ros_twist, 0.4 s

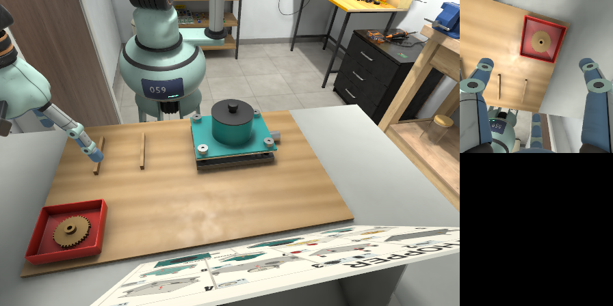R 581 -141 165, 1 -1 -100, -23 -97 0, 142, tips 0 -82 146, 71 41 147, -71 41 146. Base. Camera 916 94 470, -69 14 -71, 15 99 5

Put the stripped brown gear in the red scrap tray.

twist: {linear: {x: -0.009, y: 0.000, z: 0.002}, angular: {x: 0.00, y: 0.00, z: 0.00}}
gripper: {position: 0.142}
thumb: {thumb_x: 0.000, thumb_y: 0.000, thumb_z: 0.000}
index: {index_x: 0.000, index_y: 0.000, index_z: 0.000}
middle: {middle_x: 0.000, middle_y: 0.000, middle_z: 0.000}
cmd_vel: {linear: {x: 0.000, y: 0.000}, angular: {z: 0.000}}
